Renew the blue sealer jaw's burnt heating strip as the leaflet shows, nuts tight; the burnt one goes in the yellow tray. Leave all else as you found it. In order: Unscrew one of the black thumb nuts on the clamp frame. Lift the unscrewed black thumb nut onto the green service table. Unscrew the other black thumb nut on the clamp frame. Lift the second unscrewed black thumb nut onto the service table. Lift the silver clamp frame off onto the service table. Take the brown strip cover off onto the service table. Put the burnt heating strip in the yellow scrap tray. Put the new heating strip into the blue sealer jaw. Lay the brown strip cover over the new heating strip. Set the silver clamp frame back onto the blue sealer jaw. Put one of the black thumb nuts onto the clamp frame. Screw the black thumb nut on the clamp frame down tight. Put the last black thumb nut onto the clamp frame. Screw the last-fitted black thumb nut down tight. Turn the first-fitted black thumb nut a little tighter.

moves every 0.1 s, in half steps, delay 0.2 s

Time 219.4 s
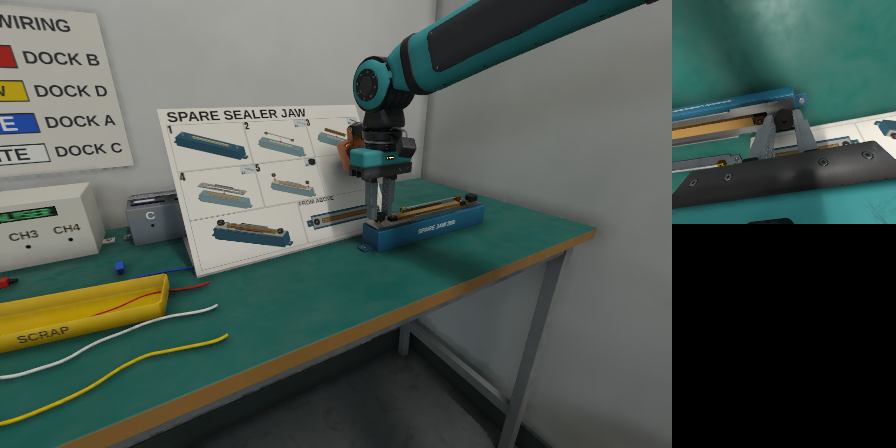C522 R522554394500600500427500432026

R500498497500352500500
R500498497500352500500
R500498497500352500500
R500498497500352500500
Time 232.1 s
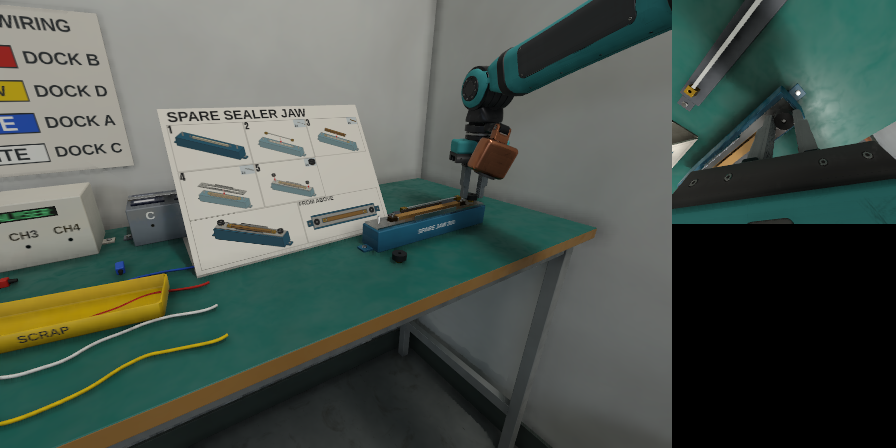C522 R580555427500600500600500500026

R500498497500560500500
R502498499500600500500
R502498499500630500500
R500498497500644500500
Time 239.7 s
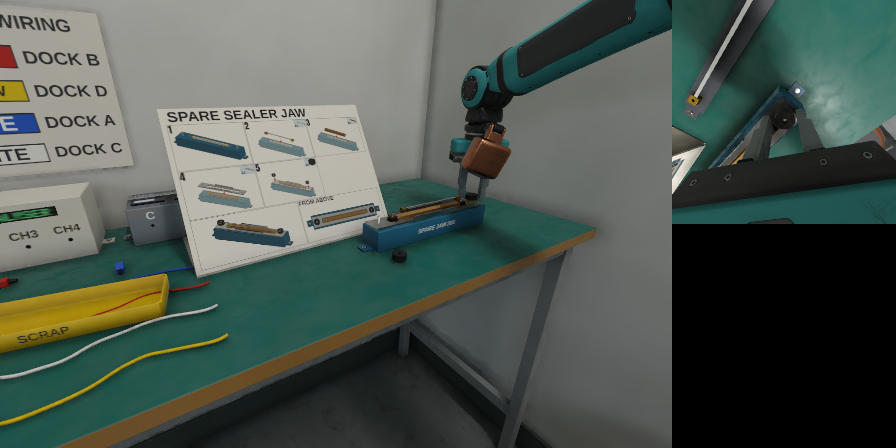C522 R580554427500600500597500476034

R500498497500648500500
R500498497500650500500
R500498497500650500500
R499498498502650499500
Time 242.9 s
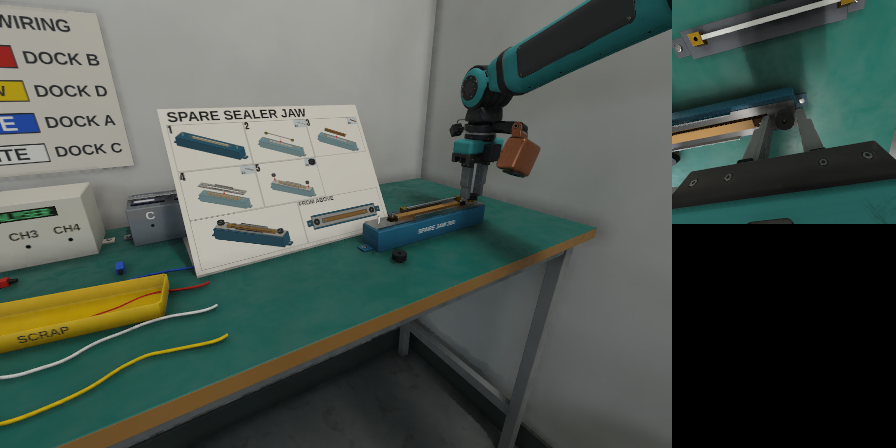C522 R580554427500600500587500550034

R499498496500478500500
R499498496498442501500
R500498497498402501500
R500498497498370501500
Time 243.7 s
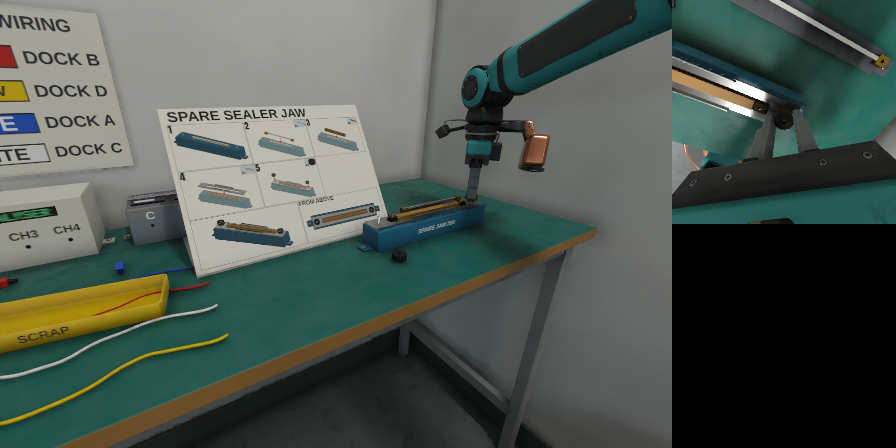C522 R580554427500600500522500598026

R499498498500350500500
R499498498499350498500
R499498498499350498500
R499498498499350498500
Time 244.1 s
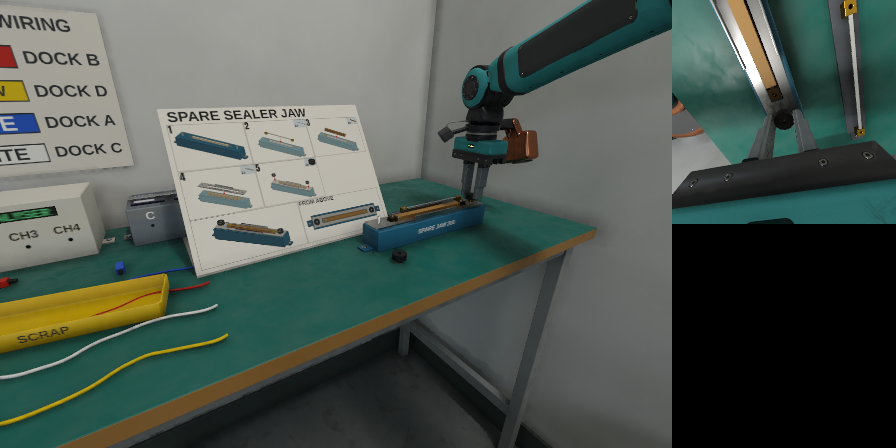C522 R580554427500600500444500583026

R499498498500350500500
R499498498500350500500
R499498498500350500500
R499498498500350500500
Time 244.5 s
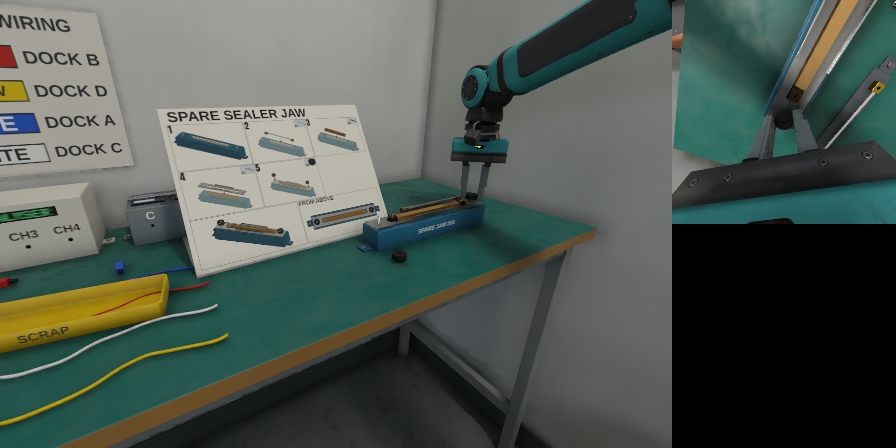C522 R580554427500600500400500506026

R499498498500350500500
R499498498500350500500
R499498498500350500500
R499498498500350500500
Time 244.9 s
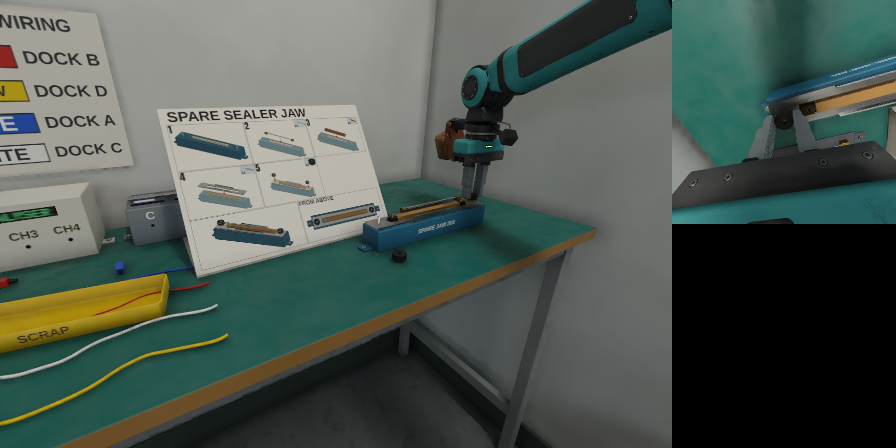C522 R580554427500600500420500440026

R499498498498350501500
R499498498498350501500
R498498497498350501500
R498498497498350501500
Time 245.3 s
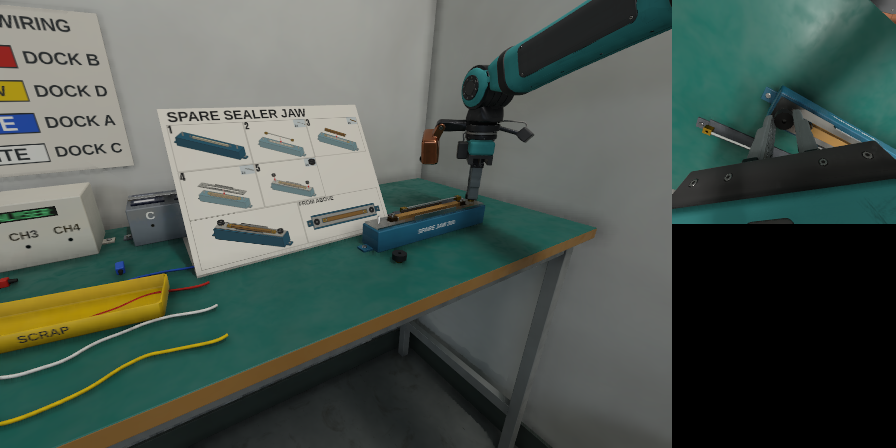C522 R580554427500600501489501401026

R498498497499350498500
R498498497499350498500
R498498497499352498500
R498498497497352500500
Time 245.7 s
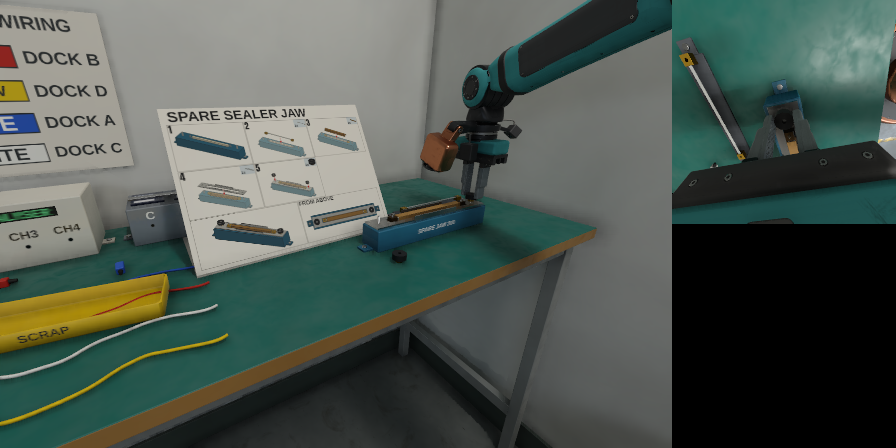C522 R580554427500600501572500431026

R498498497497358500500
R498498497499394498500
hold
hold
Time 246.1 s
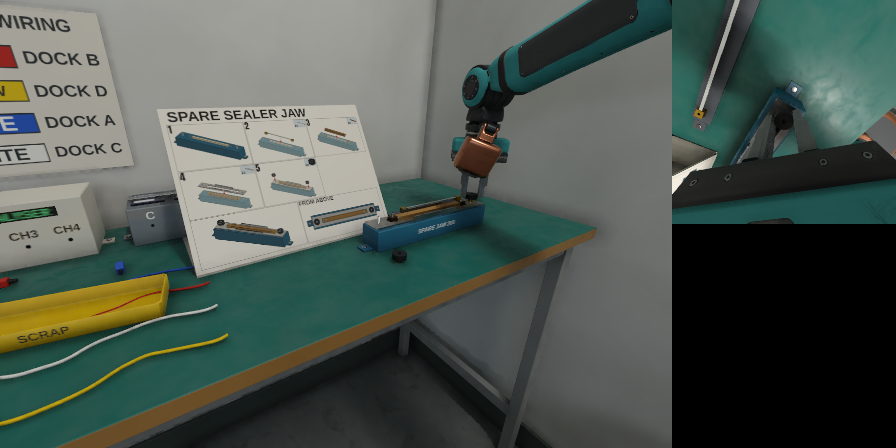C522 R580554427500600500599500489026

hold
hold
hold
R498498497500508500510
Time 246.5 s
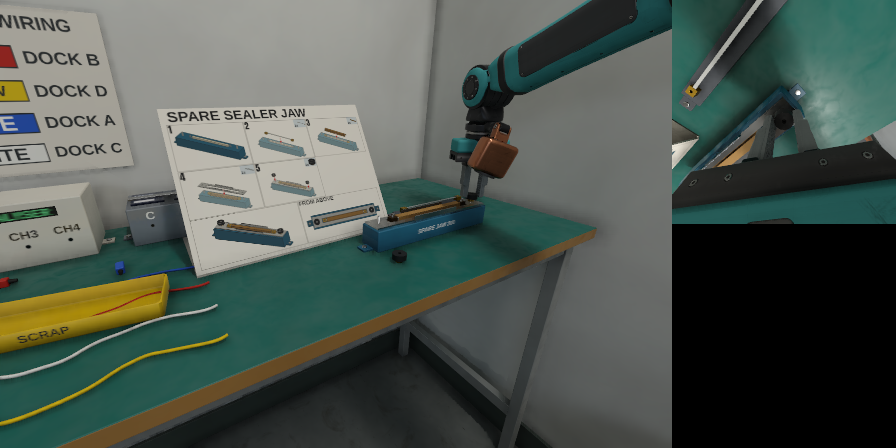C522 R580554427500600500600500500026

R498498497500522500508
R500498497500560500500
R500496497500598500500
R502496499500630500500
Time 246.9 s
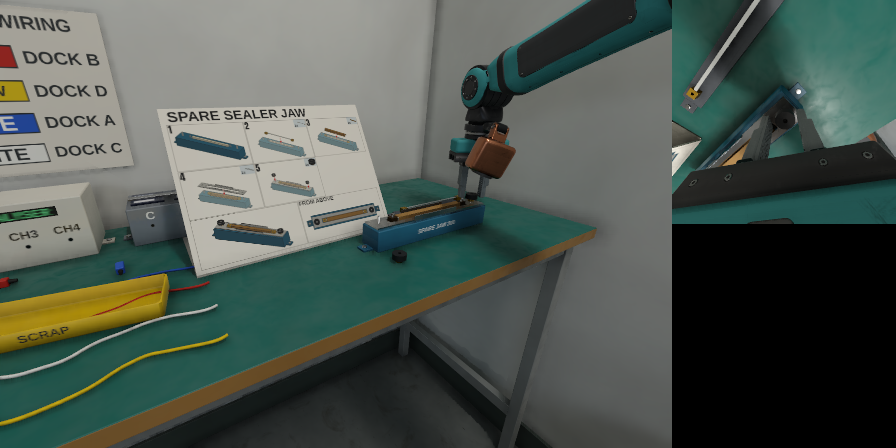C522 R580554427500600500599500490034

R500496497500644500500
R500498497500648500500
R500498497500650500500
R500498497500650500500
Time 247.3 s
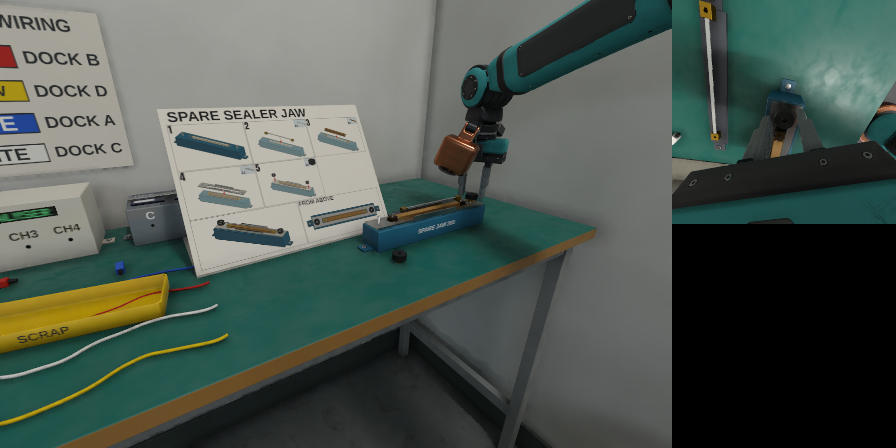C522 R580554427500600500560500420034

R500498497500650500500
R500496497503650500500
R500496497503650500500
R500496497502650499500
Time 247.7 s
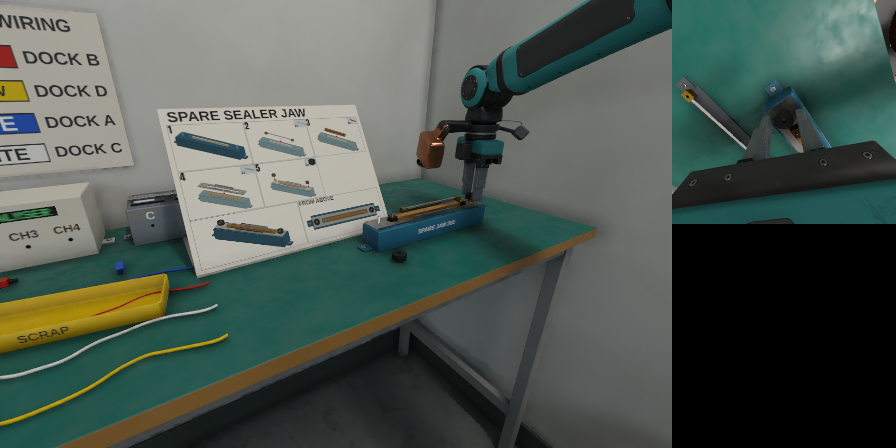C522 R580554427500600499493499400034

R499498498500650500500
R499498498500650500500
R499498498502650499500
R500496497502648499500
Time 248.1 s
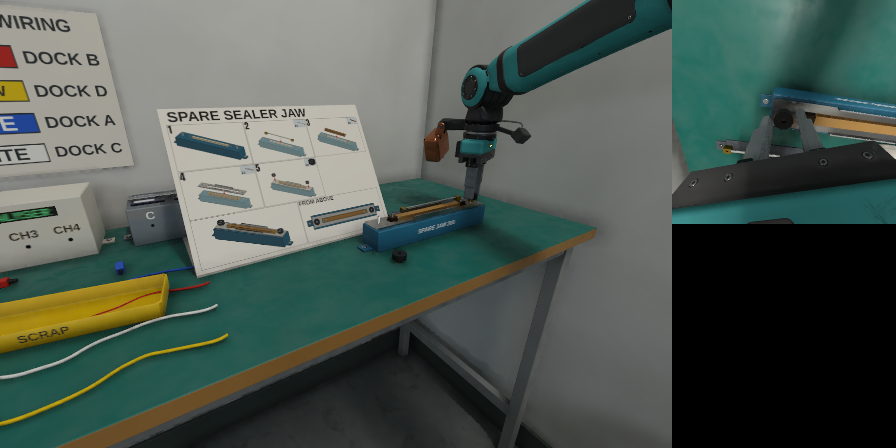C522 R580554427500600499423500437034

R500498497502648499500
R500498497502648499500
R500498497500650500500
R499498498500650500500
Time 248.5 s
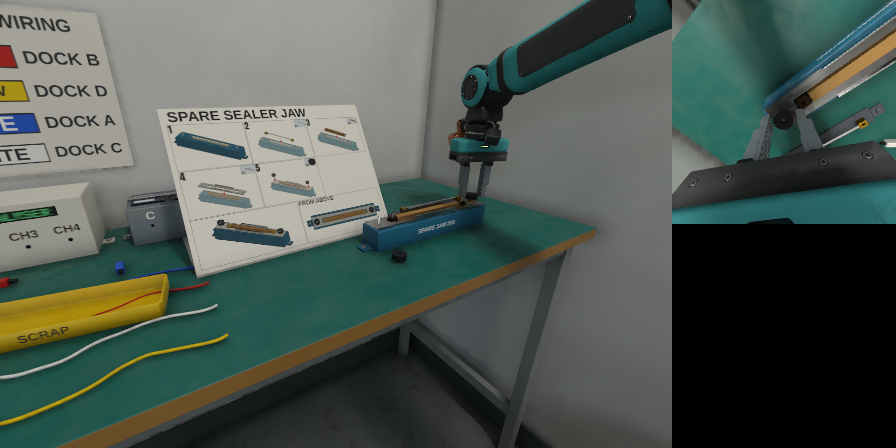C522 R580554427500600500401500512034

R499498498500650500500
R500498500502650499500
R502496499502650499500
R500496497500650500500
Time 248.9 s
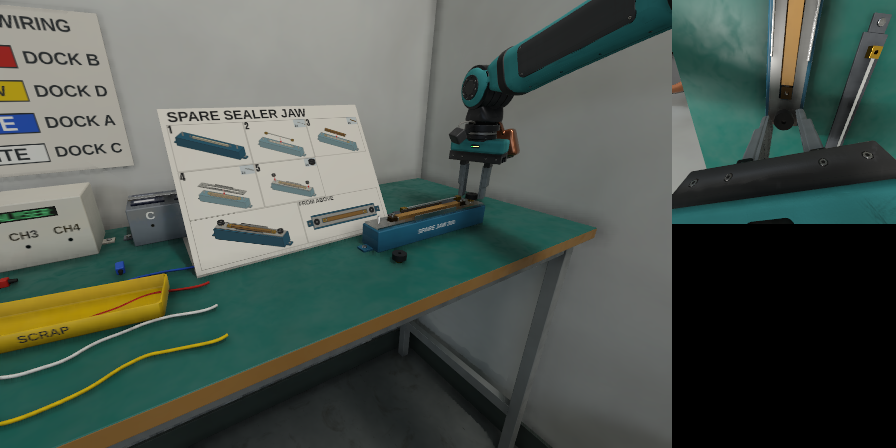C522 R580554427500600500449500586034

R500496497500650500500
R499498498500650500500
R499498498500650500500
R499498498500650500500
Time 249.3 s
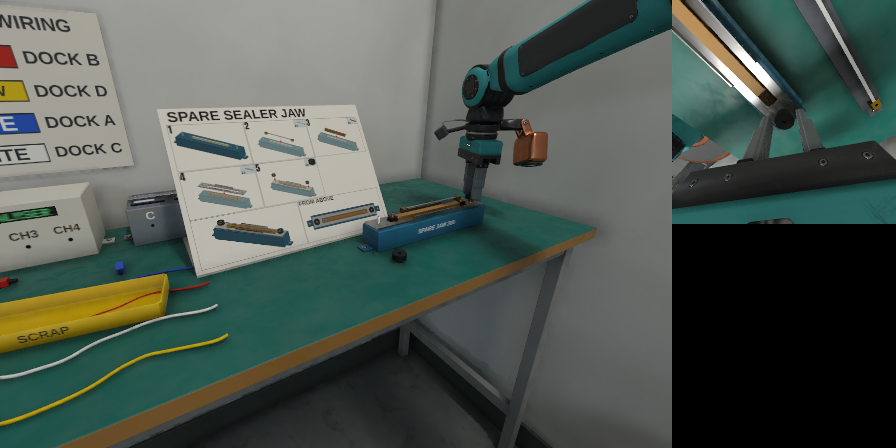C522 R580554427500600500528500596034

R500498497500642500500
R500498497500604500500
R500498497500560500500
hold
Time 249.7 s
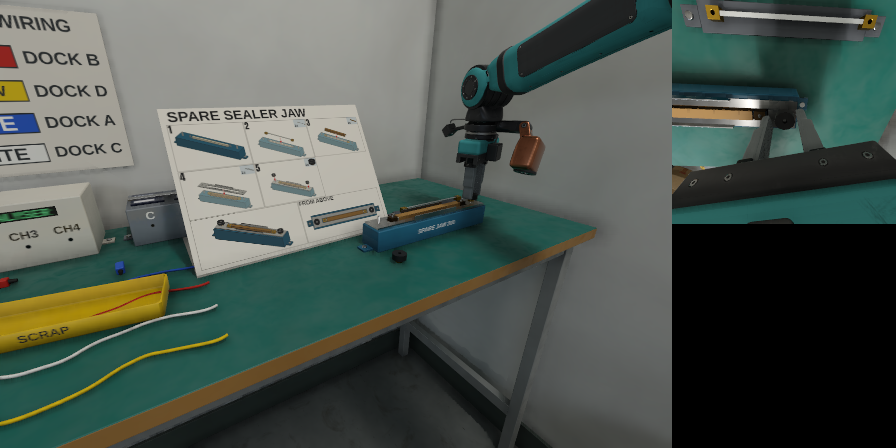C522 R580554427500600500584499555034

hold
hold
hold
R500496500500492500483
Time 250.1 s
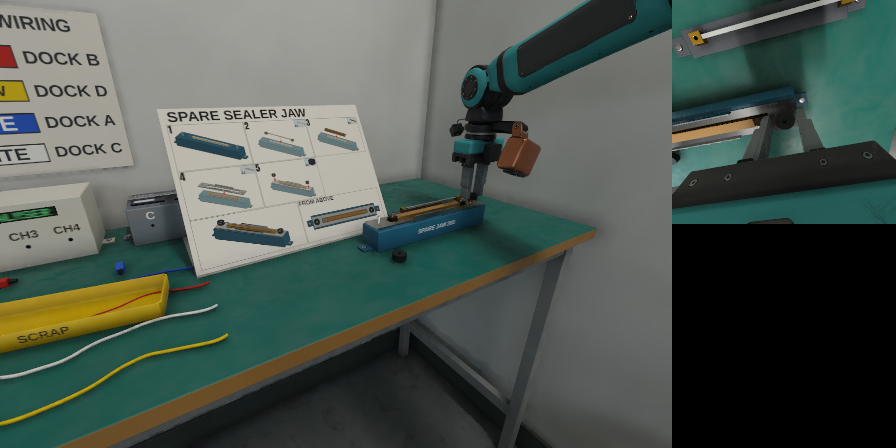C522 R580554427500600500587500550034

R500496500500478500500
R499498498500440500500
R499498498500402500500
R499498498500370500500
R499498498500356500500
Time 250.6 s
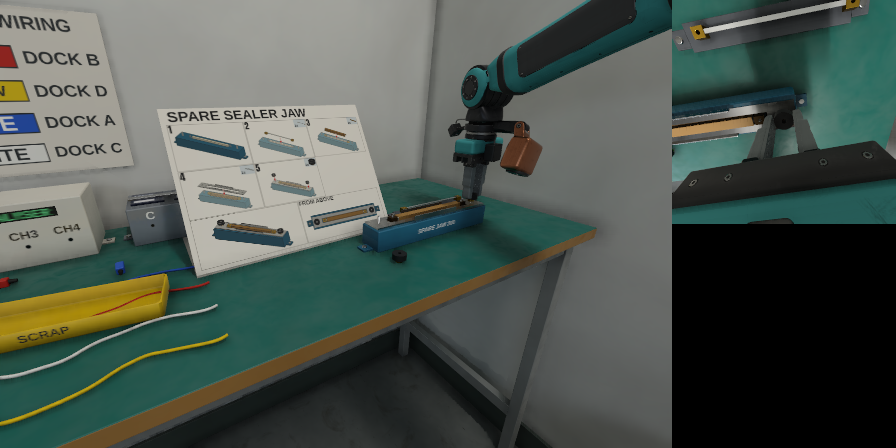C522 R580554427500600500577500563026

R499498498500350500500
R499498498500350500500
R499496498500348500500
R499496498500348500500
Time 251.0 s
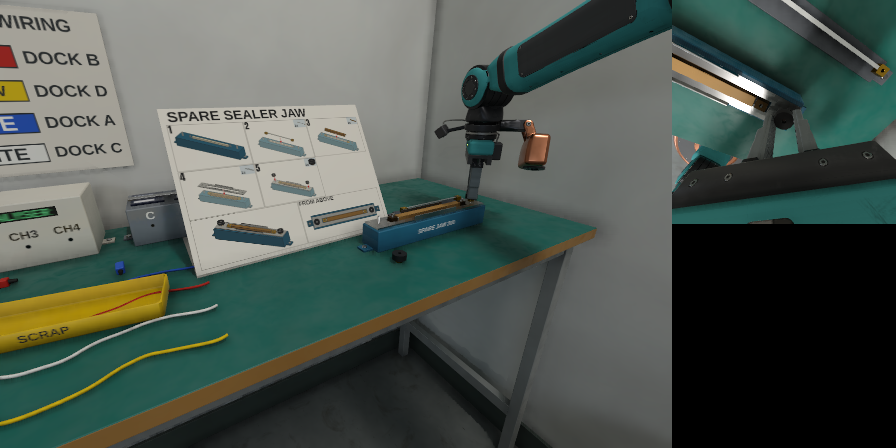C522 R580554427500600500513500599026

R499496498500348500500
R499498498500348500500
R499498498499348498500
R499496498499350498500
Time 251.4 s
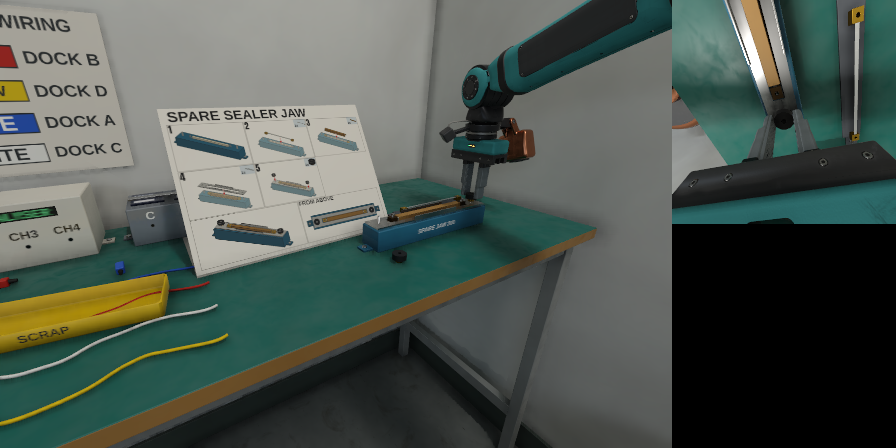C522 R580554427500600500437500577026

R499496498499350498500
R499496498500350500500
R499496498500348500500
R499496498500348500500
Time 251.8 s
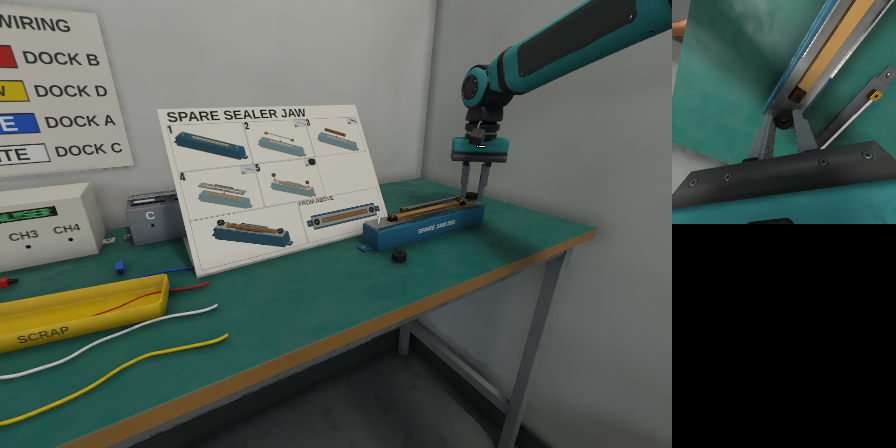C522 R580554427500600500400500507026

R499496498500348500500
R499496498500348500500
R499496498500350500500
R499496498500350500500
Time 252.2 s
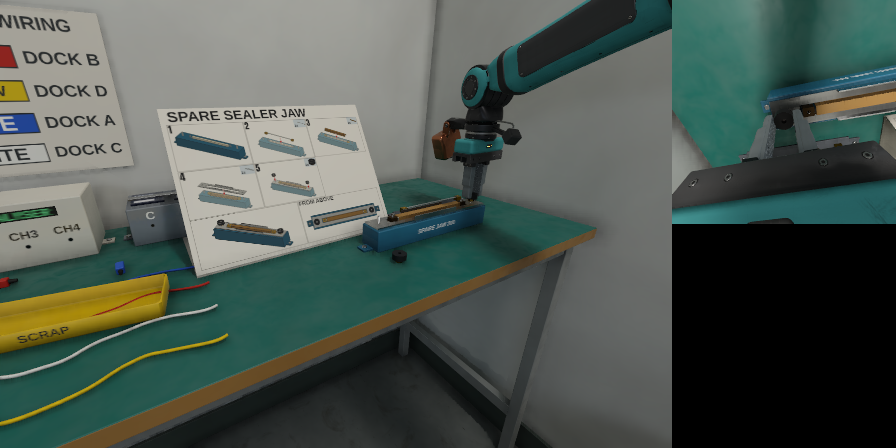C522 R580554427500600500434500425026

R499496498500350500500
R499496498500348500500
R499496498500348500500
R499496498500348500500
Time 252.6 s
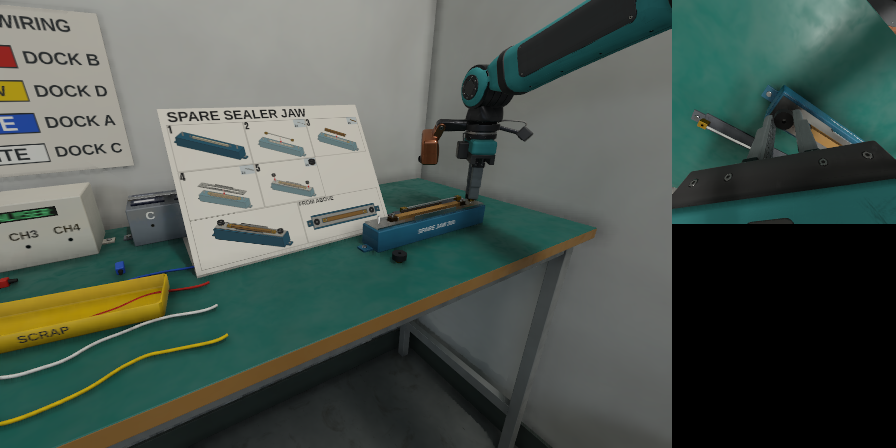C522 R580554427500600500498500400026

R499496498500350500500
R499496498500350500500
R499496498500350500500
R499496498500356500500
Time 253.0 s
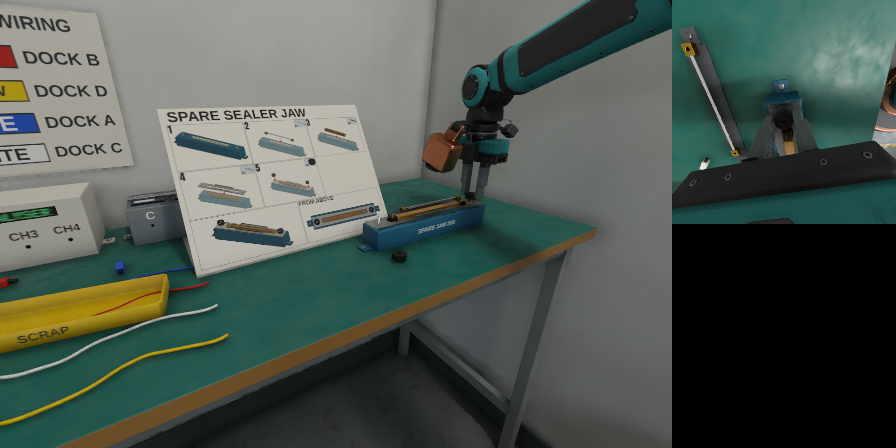C522 R580554427500600500578500438026

R499496498500394500500
R499498498500438500500
hold
hold
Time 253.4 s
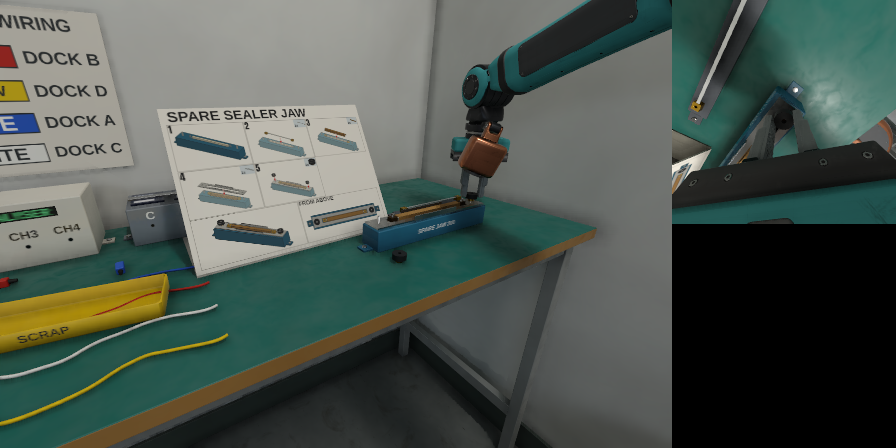C522 R580554427500600500600500493026

hold
hold
R499498498500506500510
R499498498500520500508
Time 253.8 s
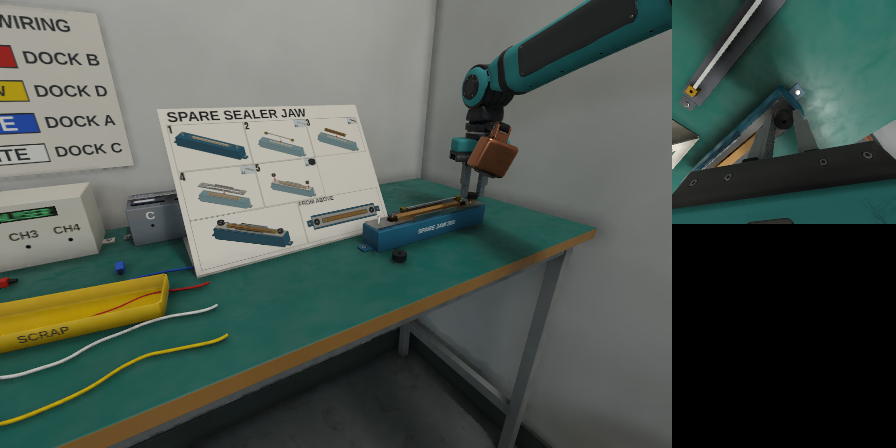C522 R580554427500600500600500500026

R499496498500558500500
R500496497500598500500
R500496497500628500500
R500498497500642500500
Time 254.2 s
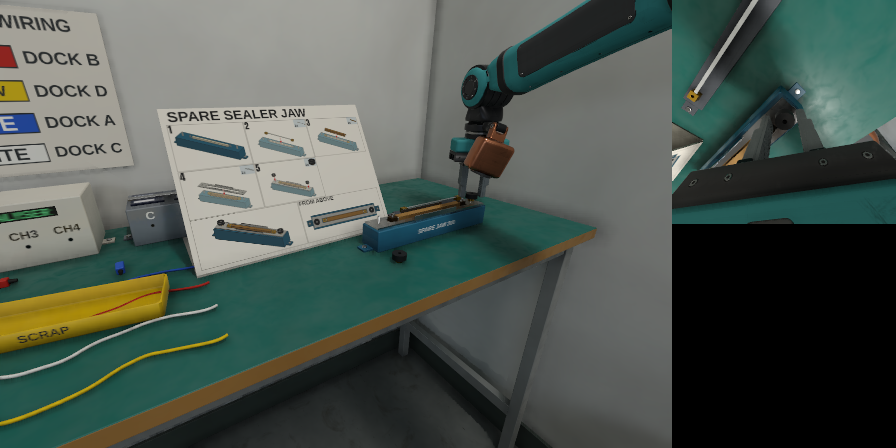C522 R580554427500600500599500484034

R500498497500646500500
R500498497500646500500
R500496497500646500500
R500496497502646499500
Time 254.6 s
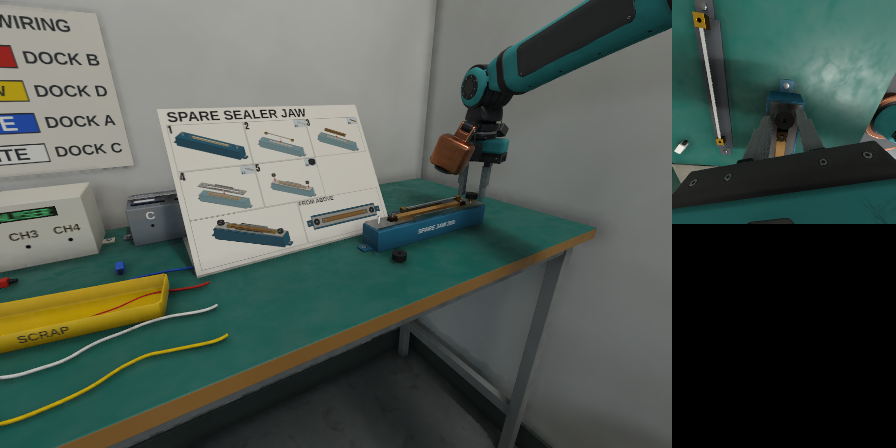C522 R580554427500600500553499415034

R500496497503648500500
R500498497503648500500
R500498497503648500500
R499498498500646500500
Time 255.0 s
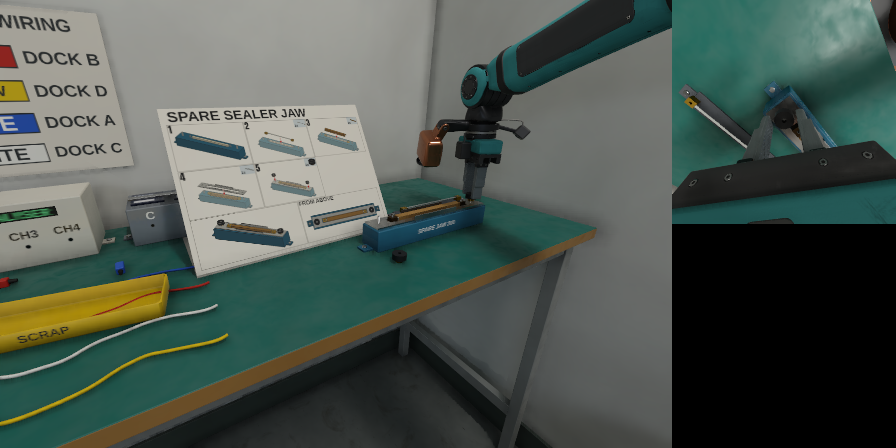C522 R580554427500600500486500401034

R499498498500646500500
R499498498500646500500
R500498497502648499500
R500496497502648499500
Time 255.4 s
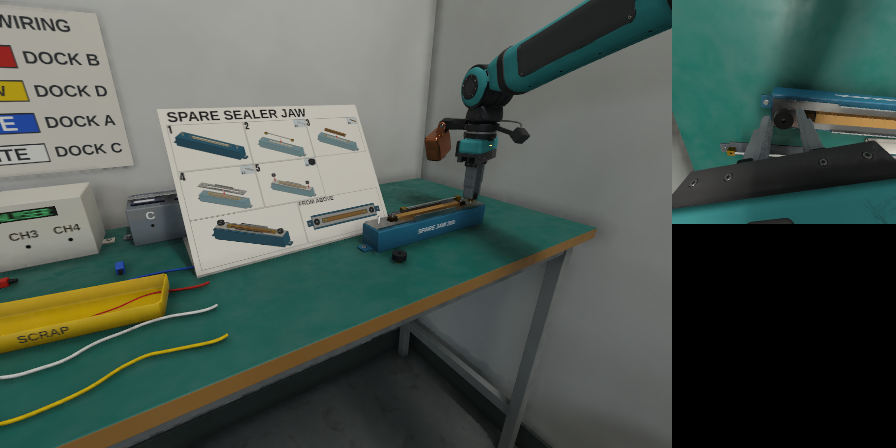C522 R580554427500600500419500441034

R500496497502648499500
R500496497500640500500
R499498498500602500500
R499498498500560500500
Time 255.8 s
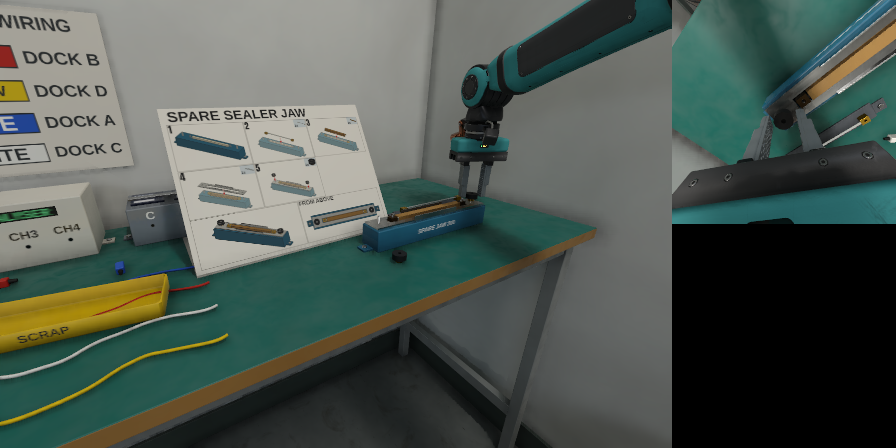C522 R580554427500600500401500517034

hold
hold
hold
R500498497
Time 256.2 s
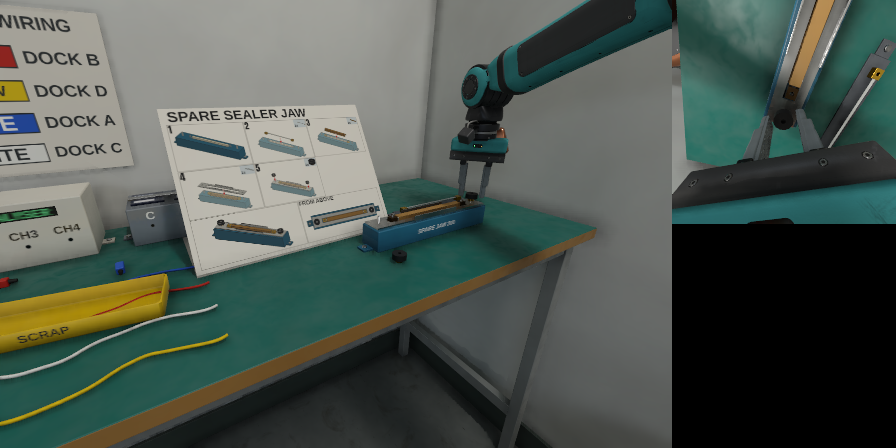C522 R580554427500600500414500550034

R500498497500498500466
R500498497500492500500
R499498498500478500500
R499498498500442500500
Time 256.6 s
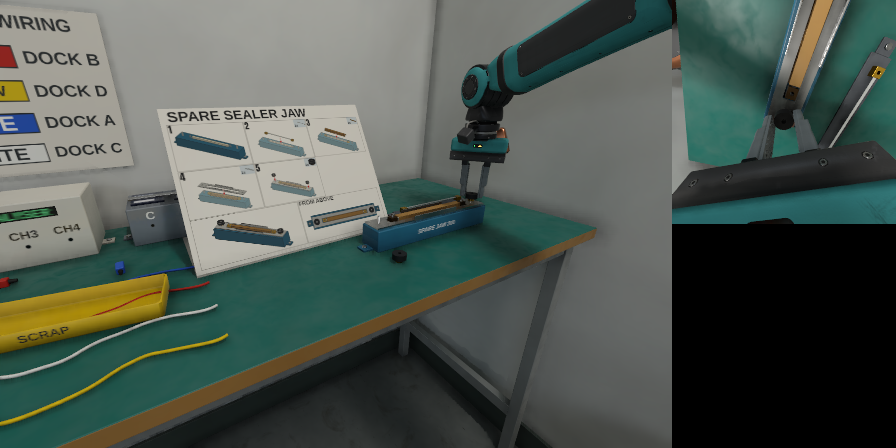C522 R580554427500600500413500549026

R499498498500402500500
R499498498500372500500
R499498498500358500500
R499498498500354500500
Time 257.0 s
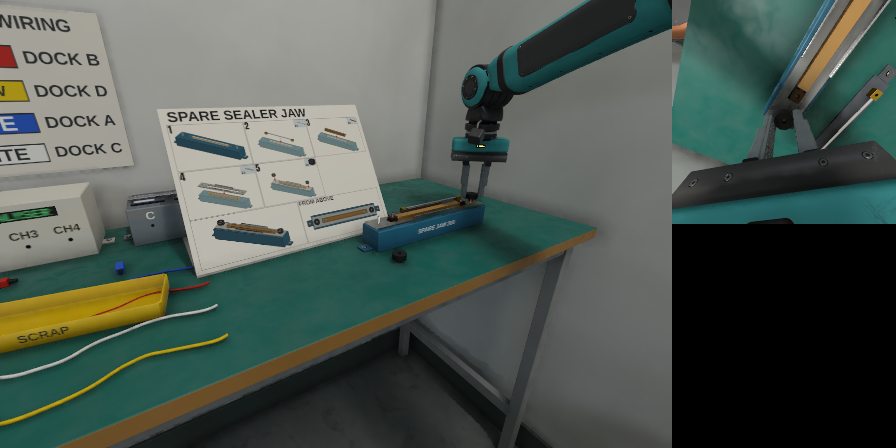C522 R580554427500600500400500501026

R499498498500352500500
R499496498500350500500
R499496498500350500500
R499496498500350500500
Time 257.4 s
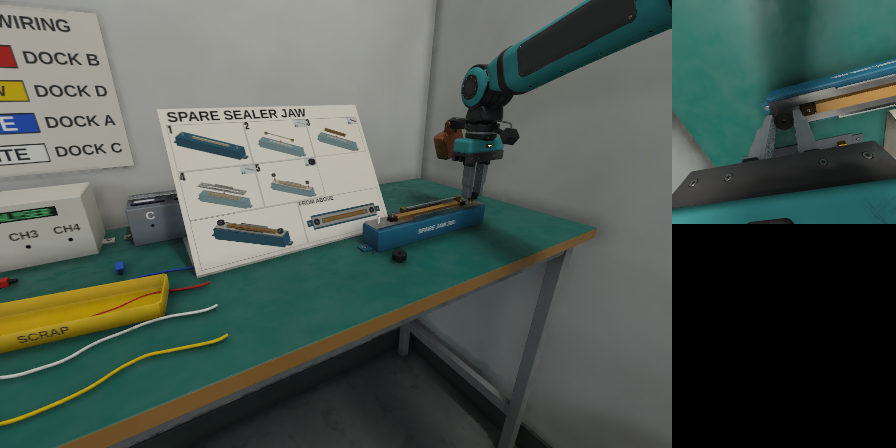C522 R580554427501600500422500437026

R499498498500352500500
R499498498498352501500
R498496497498352501500
R498496497498352501500
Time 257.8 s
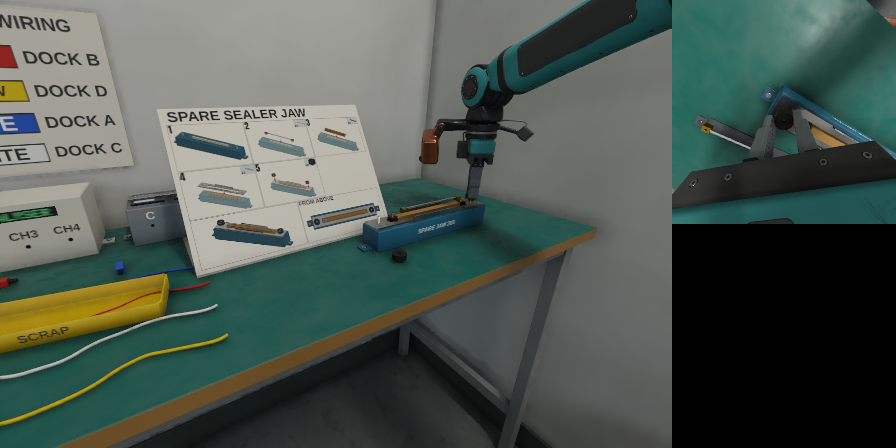C522 R580554427501600500491500400026

R498496497498352501500
R499498498500352500500
R499498498500352500500
R499498498500352500500
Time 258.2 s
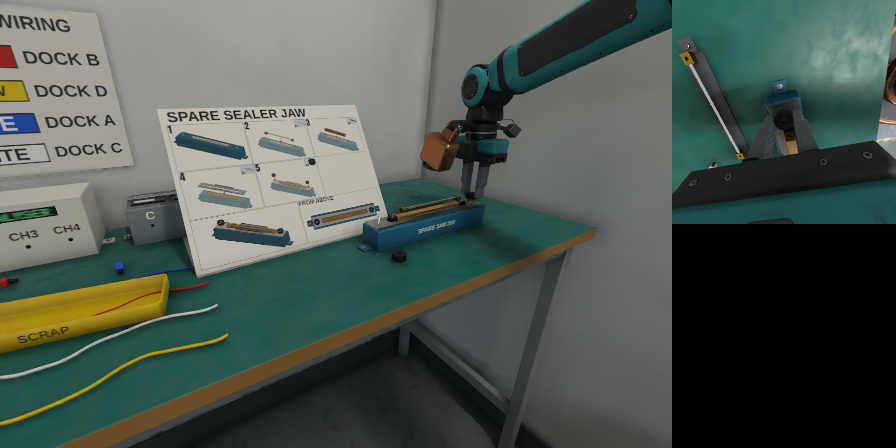C522 R580554427500600500565500424026

R498498497500358500500
R498498497500396500500
R498496497500440500500
hold
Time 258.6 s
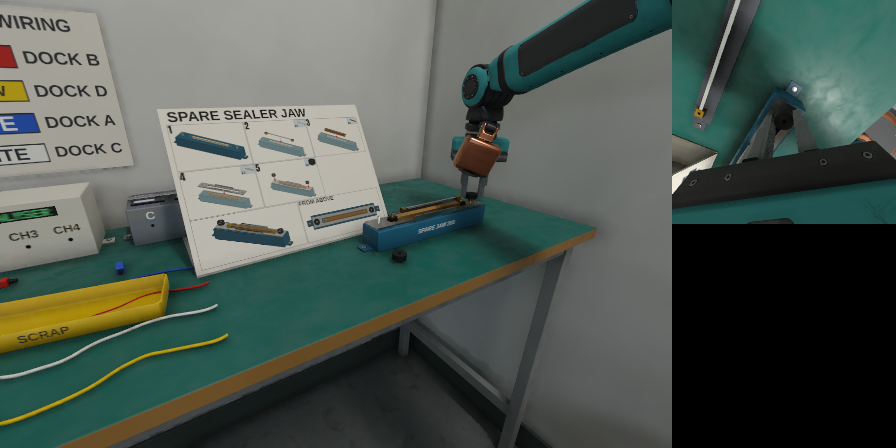C522 R580554427500600501599500489026

hold
hold
R500498497
R500494497
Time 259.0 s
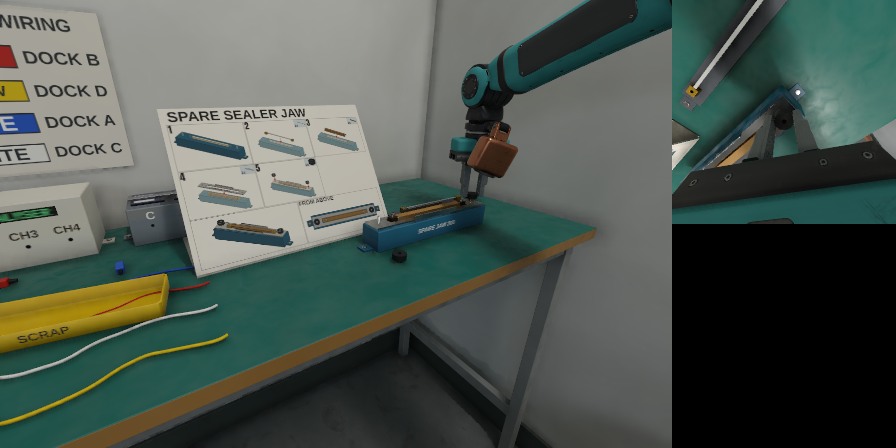C522 R580554427500600500600500500026

R500476497
R501456494500510500500
R509442483500542500500
R518444468500580500500
R530464454500614500500
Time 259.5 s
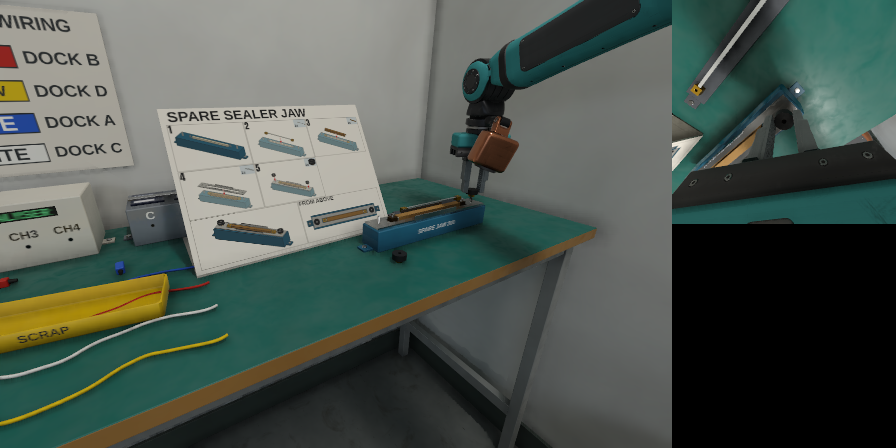C522 R580549427500600500600500494026

R536488443500632500500
R536516443500642500500
R535538447500646500500
R528552455500646500500
